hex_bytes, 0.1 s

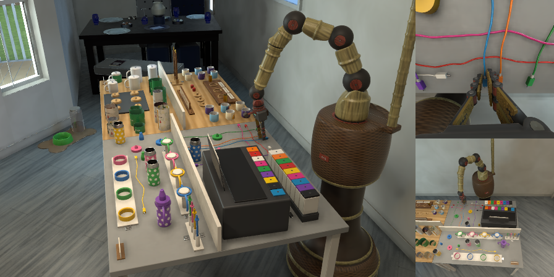R 298 1078 2067, 17 98 5, -29 0 96, 11. Base. Camera 1102, -1 47 89, 100 1 0

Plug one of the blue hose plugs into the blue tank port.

7E57FE77F800800800FF5800800800
